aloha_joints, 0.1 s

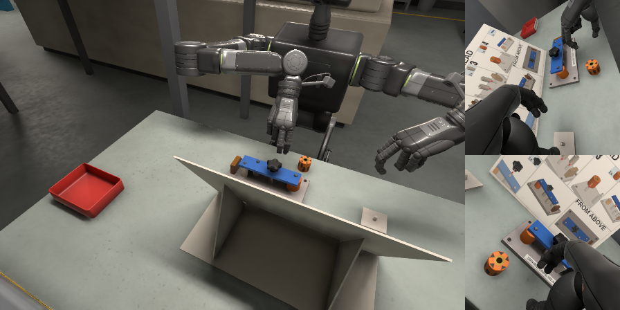R joints 111 17 -85 124 -113 95 -85, 401 28 927, 0 0 -100, 98 18 0, 48, tips 15 16 125, 23 79 125, 6 79 125, -10 40 66, -22 39 60. L joints 108 70 -70 99 115 -84 -28, 467 303 1012, 0 0 -100, -47 88 0, 54, tips 15 -12 125, 23 -81 126, 6 -82 126, -10 -40 66, -21 -39 60. Torso joints 177. Base. Camera 1004 149 1426, -66 -32 -68, -44 90 1
[1.884, 1.217, -1.229, 1.723, 2.014, -1.460, -0.483, 0.57, 0.015, -0.012, 0.125, 0.023, -0.081, 0.126, 0.006, -0.082, 0.126, -0.010, -0.040, 0.066, -0.021, -0.039, 0.060, 1.940, 0.302, -1.475, 2.164, -1.972, 1.659, -1.484, 0.50, 0.015, 0.016, 0.125, 0.023, 0.079, 0.125, 0.006, 0.079, 0.125, -0.010, 0.040, 0.066, -0.022, 0.039, 0.060, 0.177, 0.000, 0.000, 0.000]

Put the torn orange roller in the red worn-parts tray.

[1.883, 1.217, -1.229, 1.723, 2.014, -1.460, -0.483, 0.56, 0.015, -0.012, 0.125, 0.023, -0.082, 0.125, 0.006, -0.082, 0.126, -0.010, -0.040, 0.066, -0.021, -0.039, 0.060, 1.942, 0.150, -1.491, 2.047, -1.987, 1.666, -1.449, 0.44, 0.015, 0.018, 0.124, 0.023, 0.077, 0.125, 0.006, 0.077, 0.125, -0.010, 0.040, 0.066, -0.021, 0.040, 0.059, 0.177, 0.000, 0.000, 0.000]
